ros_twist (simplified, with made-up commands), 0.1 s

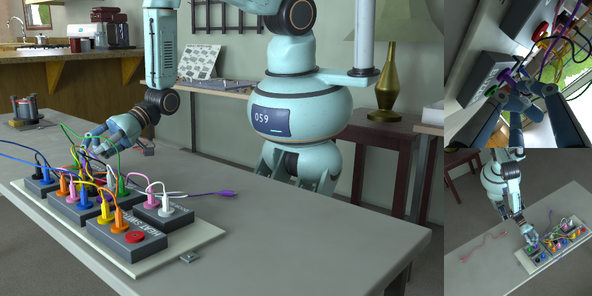R 574 -137 781, 90 0 -44, 44 14 89, 14, tips 0 28 101, 4 3 141, -12 0 145. Base. Camera 977 730 1068, -67 -68 -28, -71 70 -1

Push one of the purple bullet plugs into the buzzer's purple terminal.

twist: {linear: {x: 0.000, y: 0.000, z: 0.000}, angular: {x: 0.00, y: 0.00, z: 0.00}}
gripper: {position: 0.030}
thumb: {thumb_x: 0.000, thumb_y: 0.000, thumb_z: 0.000}
index: {index_x: -0.007, index_y: 0.001, index_z: -0.011}
middle: {middle_x: -0.008, middle_y: 0.002, middle_z: -0.011}
cmd_vel: {linear: {x: 0.000, y: 0.000}, angular: {z: 0.00}}
